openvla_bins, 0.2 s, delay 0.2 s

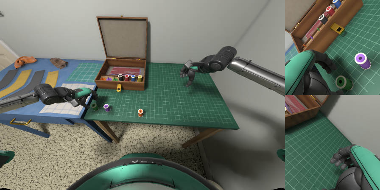R 239 -84 536, 0 61 80, -14 -79 60, 60, tips 15 9 124, 21 84 125, 4 85 126, -13 85 122, -28 87 110. L -300 45 561, -1 61 79, -38 73 -57, 45, tips 15 -17 125, 24 -77 125, 7 -77 125, -10 -40 66, -21 -39 60. Base. Head 0 48. Camera 546, 0 -61 -79

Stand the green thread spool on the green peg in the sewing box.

128 128 128 128 128 128 160 128 128 128 128 128 128 128 128 128 128 128 128 128 128 128 128 132 133 129 129 127 121 128 128 128 128 128 128 128 128 128 128 128 128 128 128 128 128 128 128 128 128
